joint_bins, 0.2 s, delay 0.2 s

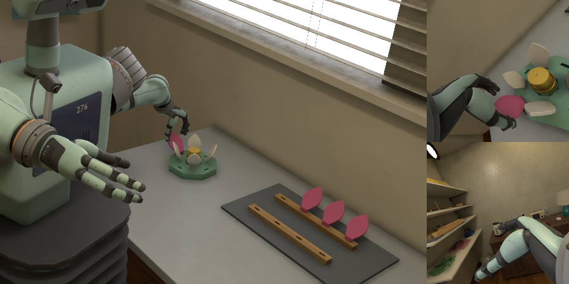R joints -2 107 37 136 70 -59 155, 440 -253 534, 67 64 -38, 73 -66 17, 81, tips 13 -10 103, 18 89 104, 3 90 105. L joints -46 9 67 114 60 -77 41, -68 640 83, -2 0 -100, -17 -99 1, 61, tips 12 -3 105, 17 -76 105, 4 -76 106. Torso joints 283. Base. Camera 852 -786 937, -43 78 -46, 85 52 9

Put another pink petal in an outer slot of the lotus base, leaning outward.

128 128 127 128 127 128 128 255 128 128 128 128 128 128 128 128 128 137 151 122 124 147 99 164 144 128 121 128 128 135 128 128 135 128 129 128 128 128
